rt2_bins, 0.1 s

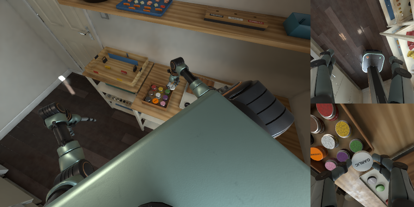R 470 -473 983, 0 -1 -100, 0 -100 1, 46, tips 0 -33 145, 12 30 146, -12 31 146. L 544 237 1007, 0 0 -100, 0 -100 0, 126, tips 0 75 145, 12 -74 147, -12 -74 147. Base. Camera 107 -39 1684, 39 -28 -88, -58 -82 0

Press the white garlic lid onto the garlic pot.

0 131 145 123 128 128 119 191 128 128 128 128 128 128 128 128 128 128 128 128 128 128 128 0 128 128 128 128 128 128 128 128 128 128 128 128
